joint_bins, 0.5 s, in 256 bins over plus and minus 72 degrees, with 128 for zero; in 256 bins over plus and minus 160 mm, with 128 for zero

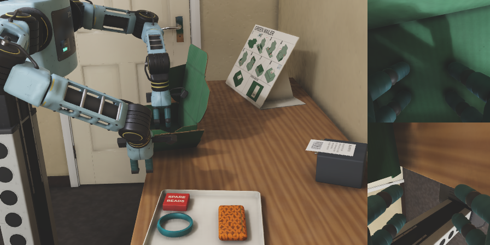R joints 80 83 -111 104 -45 57 -101, 366 -269 57, -6 71 -70, 5 -70 -72, 53, tips 19 -35 131, 19 35 131, -19 35 131, -19 -35 132. L joints 78 27 -104 105 -106 75 -4, 393 51 20, 0 0 -100, 8 -100 0, 39, tips 19 27 131, 19 -28 131, -19 -28 131, -19 27 131. Torso joints 722. Base. Camera 530 -1318 534, -4 94 -34, 100 3 -5

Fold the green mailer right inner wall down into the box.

136 121 123 134 139 118 127 121 128 128 128 128 128 128 128 128 128 128 128 128 127 127 128 126 128 127 126 91 127 128 129 128 128 128 128 129 128 128 129 128 127 128 128 128
